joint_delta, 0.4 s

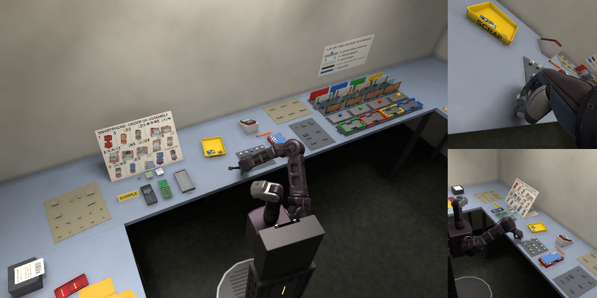R joints 129 17 -129 113 78 -67 118, 502 -46 836, 3 0 -100, 92 -38 2, 2, tips 15 28 91, 16 47 91, 6 38 54, -8 35 48, -18 35 44. Torso joints 459. Base. Camera -626 445 2276, 66 -22 -72, -31 -95 1

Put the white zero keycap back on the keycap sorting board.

R494569504531425535429498t501505498i501495497m500500500r500499501l500500500
